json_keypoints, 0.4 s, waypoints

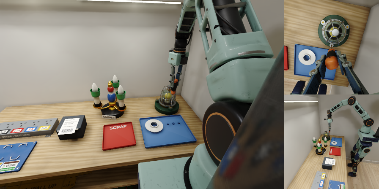R 603 -115 234, 0 0 -100, 44 -90 0, 31. Base. Camera -87 187 580, 85 -13 -51, -14 -99 2
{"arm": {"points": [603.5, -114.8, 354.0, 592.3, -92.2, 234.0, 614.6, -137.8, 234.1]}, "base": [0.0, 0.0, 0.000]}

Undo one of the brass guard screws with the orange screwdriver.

{"arm": {"points": [603.2, -114.4, 350.1, 593.4, -113.2, 230.1, 613.2, -116.0, 230.1]}}
